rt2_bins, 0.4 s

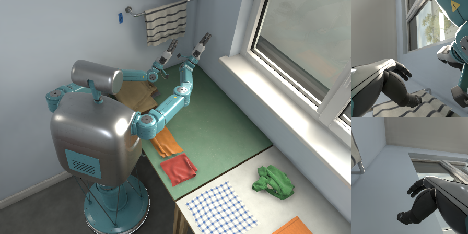R 804 -340 1177, 96 -20 20, -27 -40 88, 57, tips 15 11 124, 21 83 125, 4 83 125. L 674 -175 1178, 96 -8 25, 26 44 -86, 57, tips 15 -11 124, 21 -83 125, 4 -83 125. Base. Camera -643 -586 2218, 60 17 -78, 31 -95 3

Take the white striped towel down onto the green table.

0 128 128 128 128 128 128 103 128 128 128 128 128 128 128 128 128 128 128 128 128 128 128 104 128 128 128 128 128 128 128 128 128 138 132 138
